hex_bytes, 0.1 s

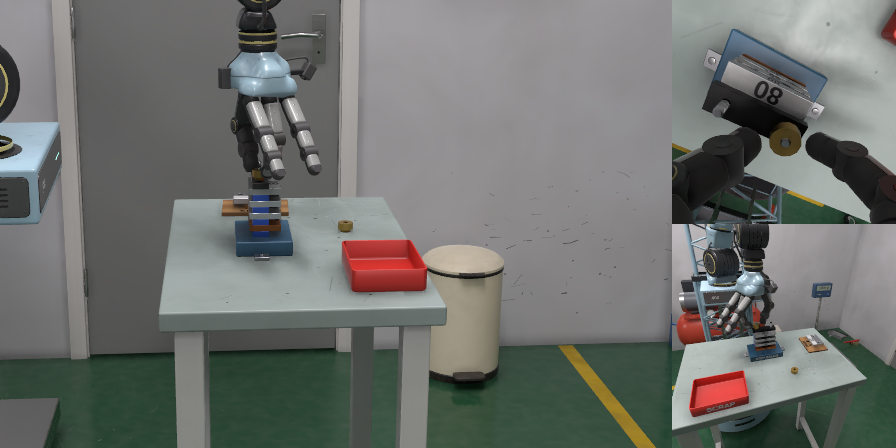R -116 387 1729, 1 100 0, 50 0 -87, 33, tips 0 -30 176, 30 125 157, 0 27 178, -30 124 157. Camera 533, 0 27 96, 100 -1 0

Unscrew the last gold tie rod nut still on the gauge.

8008008007FE802A12C7A800800800800800800800800800800800800
